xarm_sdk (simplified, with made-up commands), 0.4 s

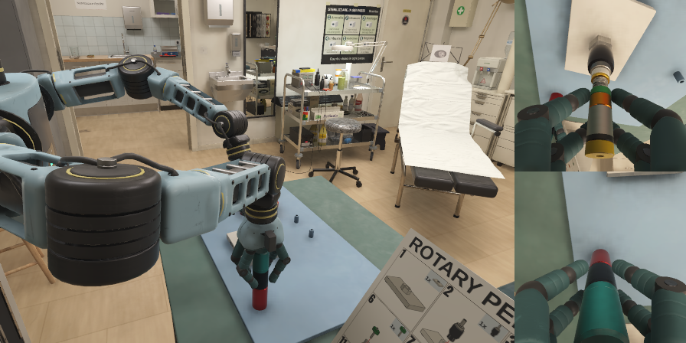R 459 -307 955, 0 0 -100, 100 -7 0, 23, tips 19 -19 131, 19 20 131, -19 20 131, -19 -20 131. L 533 -145 993, 11 -46 -88, 97 26 -1, 19, tips 19 18 131, 19 -17 131, -19 -7 131, -19 7 131. Base. Camera 221 -753 1407, 41 81 -41, 89 -45 2
right.set_servo_cartesian([458.7, -307.0, 954.8, 179.9, 0.1, 85.7])
right.set_gripper_position(173)
right.move_thumb(18.6, -19.4, 131.2)
right.move_index(18.6, 19.6, 131.0)
right.move_middle(-18.6, 19.7, 131.2)
right.move_ring(-18.6, -19.7, 131.1)
left.set_servo_cartesian([533.1, -145.2, 992.9, -179.5, 28.3, 105.1])
left.set_gripper_position(142)
left.move_thumb(18.6, 17.6, 131.1)
left.move_index(18.6, -17.3, 131.5)
left.move_middle(-18.6, -7.3, 130.7)
left.move_ring(-18.6, 7.5, 130.7)
base.move(0.0, 0.0, 0.0)

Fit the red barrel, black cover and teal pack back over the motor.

right.set_servo_cartesian([458.9, -307.1, 954.9, 179.9, 0.0, 85.7])
right.set_gripper_position(61)
right.move_thumb(18.6, -11.1, 131.2)
right.move_index(18.6, 11.7, 131.1)
right.move_middle(-18.6, 11.9, 131.2)
right.move_ring(-18.6, -11.9, 131.2)
left.set_servo_cartesian([533.4, -144.9, 992.5, -179.5, 28.3, 105.1])
left.set_gripper_position(246)
left.move_thumb(18.6, 24.2, 131.1)
left.move_index(18.6, -23.0, 130.4)
left.move_middle(-18.6, -22.3, 130.6)
left.move_ring(-18.6, 22.5, 130.6)
